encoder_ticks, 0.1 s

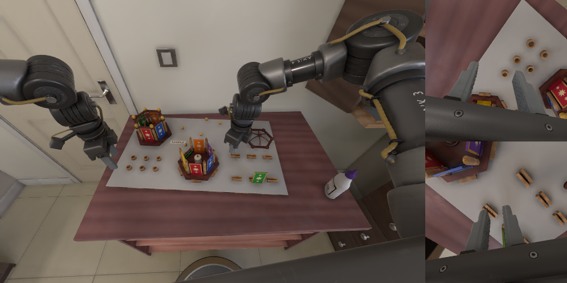R joints 106 21 -118 106 -61 5 -53, 518 -154 160, 6 6 -100, 72 -69 1, 20. L joints 111 36 -117 111 -71 11 83, 498 271 205, -1 0 -100, 98 19 -1, 50. Torso joints 831. Base. Camera 128 -12 663, 65 -10 -75, -15 -99 0
3251,2290,704,3254,1354,2104,1447,20,3315,2460,714,3307,1244,2178,2992,50,831,0,0,2048

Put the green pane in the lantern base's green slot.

3254,2393,662,3365,1404,2050,1278,20,3314,2460,713,3307,1244,2176,2993,50,832,0,0,2048
